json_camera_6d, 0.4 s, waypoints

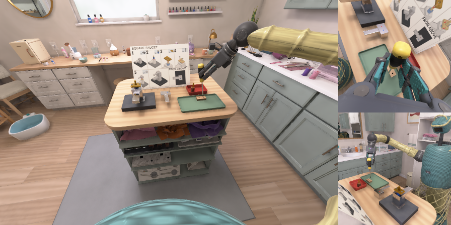R 198 -215 662, -44 40 80, 54 -59 60, 31. Base. Camera 463, -2 -76 -65
{"arm": {"position": [0.198, -0.215, 0.662], "rotation": [-0.715, -0.698, -0.046, 0.540, -0.593, 0.597], "gripper": 0.031}, "base": [0.000, 0.000, 0.000]}

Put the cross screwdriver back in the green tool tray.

{"arm": {"position": [0.183, -0.192, 0.656], "rotation": [-0.935, -0.331, 0.127, 0.337, -0.717, 0.611], "gripper": 0.021}, "base": [0.000, 0.000, 0.000]}
